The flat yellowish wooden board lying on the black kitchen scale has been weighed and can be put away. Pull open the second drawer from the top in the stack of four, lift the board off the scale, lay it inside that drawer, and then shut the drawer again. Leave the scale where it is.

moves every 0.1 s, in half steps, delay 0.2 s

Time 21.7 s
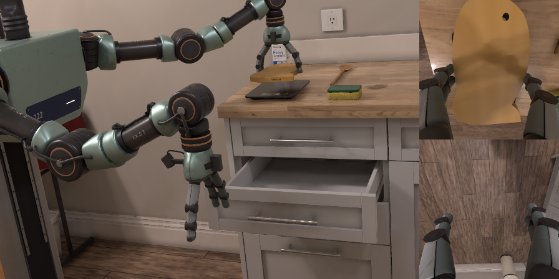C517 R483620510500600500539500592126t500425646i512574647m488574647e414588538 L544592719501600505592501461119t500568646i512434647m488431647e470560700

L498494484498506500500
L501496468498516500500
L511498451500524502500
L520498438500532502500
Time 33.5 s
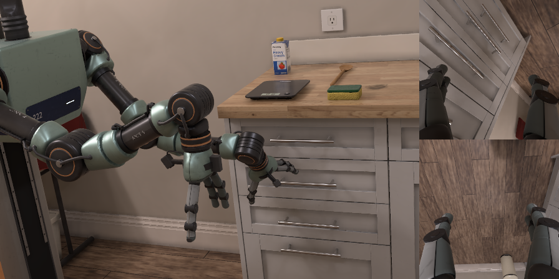C517 R483620509500600500539500592126t500425646i512574647m488574647e414588538 L525664646525574562415547478126t500580643i512421644m488421644e440611646

done
